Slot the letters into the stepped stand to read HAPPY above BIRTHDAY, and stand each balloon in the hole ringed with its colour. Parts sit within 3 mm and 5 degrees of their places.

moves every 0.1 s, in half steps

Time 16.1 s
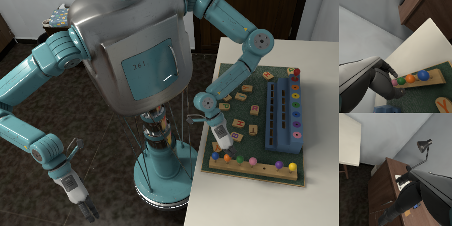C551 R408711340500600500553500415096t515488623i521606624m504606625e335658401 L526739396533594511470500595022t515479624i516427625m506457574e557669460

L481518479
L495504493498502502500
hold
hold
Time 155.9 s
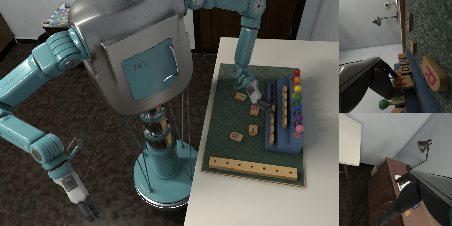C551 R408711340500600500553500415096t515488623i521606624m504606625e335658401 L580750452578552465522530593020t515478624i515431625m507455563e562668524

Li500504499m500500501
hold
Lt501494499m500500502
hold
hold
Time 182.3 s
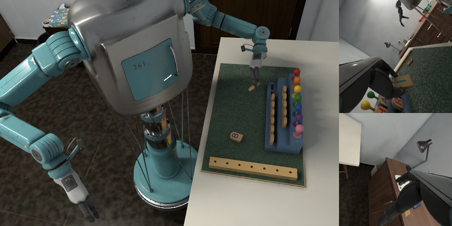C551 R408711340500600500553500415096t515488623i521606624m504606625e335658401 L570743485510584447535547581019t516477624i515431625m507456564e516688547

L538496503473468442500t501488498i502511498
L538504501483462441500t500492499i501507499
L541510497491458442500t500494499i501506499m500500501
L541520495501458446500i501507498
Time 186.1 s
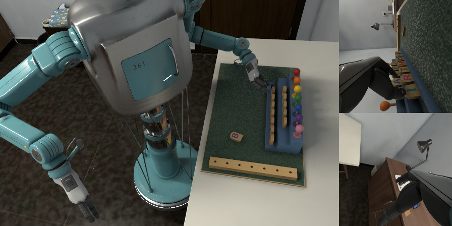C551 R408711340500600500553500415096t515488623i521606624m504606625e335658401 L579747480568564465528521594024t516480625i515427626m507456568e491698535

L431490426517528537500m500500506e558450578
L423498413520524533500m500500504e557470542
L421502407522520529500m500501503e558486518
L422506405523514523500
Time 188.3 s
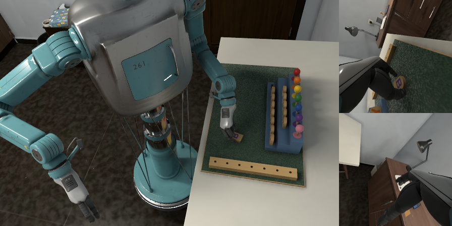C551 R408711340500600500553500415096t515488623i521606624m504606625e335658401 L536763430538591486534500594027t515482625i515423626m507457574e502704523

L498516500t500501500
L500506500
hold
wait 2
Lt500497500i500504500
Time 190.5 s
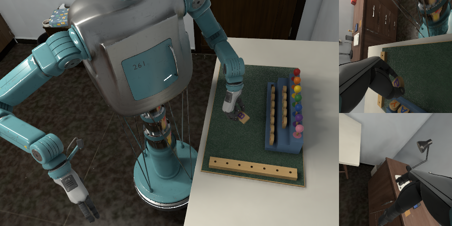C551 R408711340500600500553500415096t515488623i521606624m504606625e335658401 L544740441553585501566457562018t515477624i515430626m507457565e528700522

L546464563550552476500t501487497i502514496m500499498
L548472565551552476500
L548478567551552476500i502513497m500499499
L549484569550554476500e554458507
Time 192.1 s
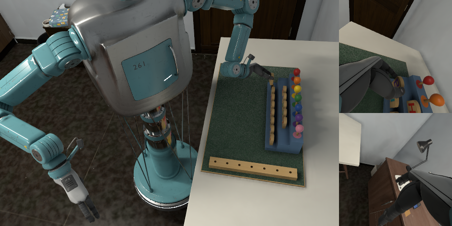C551 R408711340500600500553500415096t515488623i521606624m504606625e335658401 L587744494587539470484465408019t515477624i515431625m507455564e557671531

L522552513513512496500t501487497i502513497
L510530501
L502512498
L500502500t501491499i501509498
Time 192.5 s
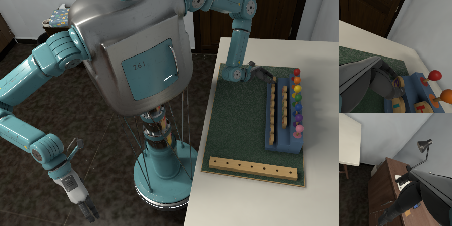C551 R408711340500600500553500415096t515488623i521606624m504606625e335658401 L590751495586539467478470407019t515477624i515431626m507455563e555675530

Lt501494499i501506498
Lm500500501
hold
Li500506499
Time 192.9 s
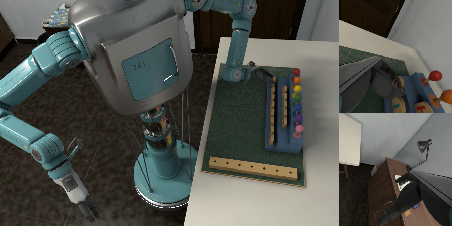C551 R408711340500600500553500415096t515488623i521606624m504606625e335658401 L590751495586539467478470407019t515477624i516430625m507455564e555675530

hold
hold
L500502500500502500500
L500504500
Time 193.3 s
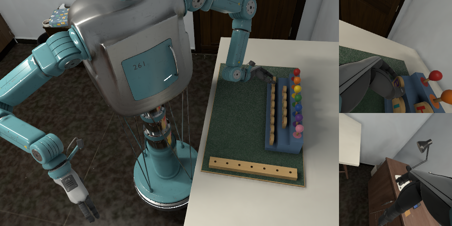C551 R408711340500600500553500415096t515488623i521606624m504606625e335658401 L590751495586539467478470407019t515477624i515430625m507455564e555675530

L498508502500502502500
L498508502
L500506502
L500504500502500498500
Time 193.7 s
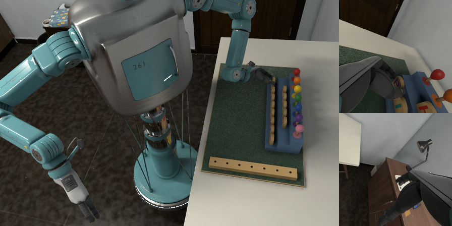C551 R408711340500600500553500415096t515488623i521606624m504606625e335658401 L590752496585540466478470407019t515477624i515430625m507455564e555675530

L500504500506500499500
L499508496510500497500
L499510494512500498500
L499510496508500497500
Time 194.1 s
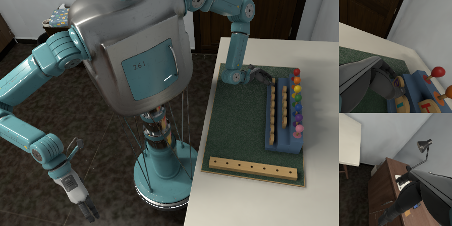C551 R408711340500600500553500415096t515488623i521606624m504606625e335658401 L590754495586541469477476406019t516477624i515430625m507455564e553678529

L499508496
L500506498
Lt499495499m500500501
hold
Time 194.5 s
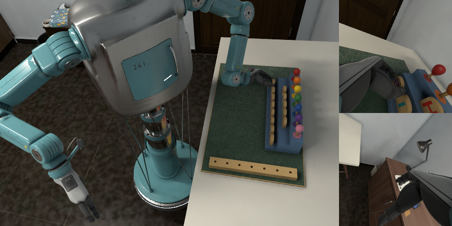C551 R408711340500600500553500415096t515488623i521606624m504606625e335658401 L590755495586540469477478405019t516477624i515430625m507455564e553679528

hold
hold
L500500502i501506499
L499500504t500498500i500503500
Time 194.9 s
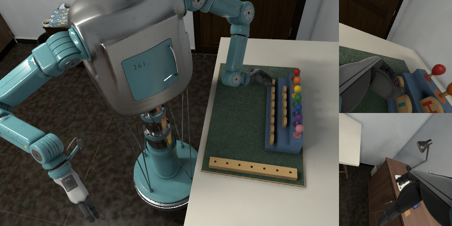C551 R408711340500600500553500415096t515488623i521606624m504606625e335658401 L590755495586540469477477405019t515477624i515430625m507455565e553679528

Lt500501500i500499500
L499496504
L496480503t500501500i500498500
L489462507500502500500t500502500i500498500
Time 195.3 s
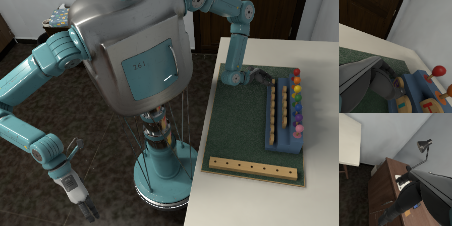C551 R408711340500600500553500415096t515488623i521606624m504606625e335658401 L589754496586540469477477405022t515479624i515429625m507455565e553678529

L484442526490508503500i500498500m500500501
L481432550479516507500t500501500m500501505
L484434575473520509500m500500506
L486442589470522510500m500500506
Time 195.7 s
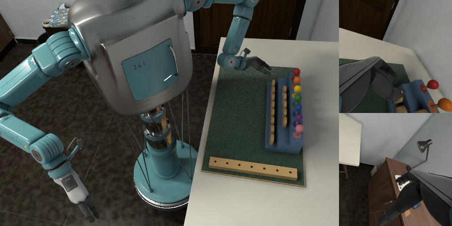C551 R408711340500600500553500415096t515488623i521606624m504606625e335658401 L586741504581539457469465411024t515480624i515427625m507456569e560660536

L490452593470522510500m499500505
L492456594473520509500
L494460594475518509500
L494462594475518509500m500500501
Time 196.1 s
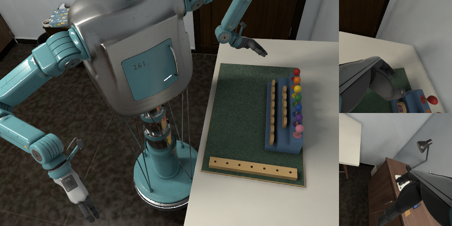C551 R408711340500600500553500415096t515488623i521606624m504606625e335658401 L583731523571534438460447426024t515480624i515426625m506456574e565640537

L493462596475518509500
L493462598473518509500
L495462598473518509500
L493464596473518509500
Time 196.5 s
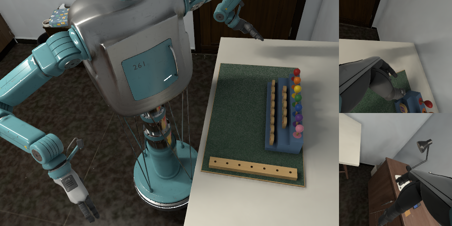C551 R408711340500600500553500415096t515488623i521606624m504606625e335658401 L581723543559525423455432443024t515480624i515426625m506456574e565637537

L494468580479514507500
L495476556485510504500
L498486528
hold
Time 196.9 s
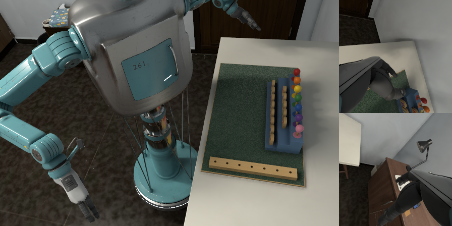C551 R408711340500600500553500415096t515488623i521606624m504606625e335658401 L579717555552517416453424455024t515480624i515426625m506456574e562640541

hold
hold
hold
L500500500500500502500
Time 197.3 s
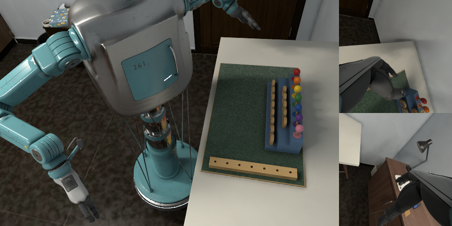C551 R408711340500600500553500415096t515488623i521606624m504606625e335658401 L579717555552517417453424455024t515480624i515426625m506456574e562640541

hold
L500500500500500500500
hold
hold
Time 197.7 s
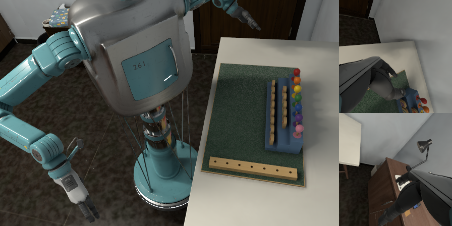C551 R408711340500600500553500415096t515488623i521606624m504606625e335658401 L579717555552518417453424455024t515480624i515426625m506456574e562640541

hold
hold
hold
hold
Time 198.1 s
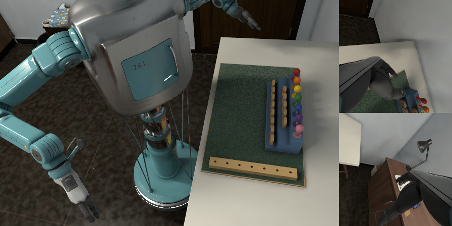C551 R408711340500600500553500415096t515488623i521606624m504606625e335658401 L579717555552517417453424455024t515480624i515426625m506456574e562640541

done
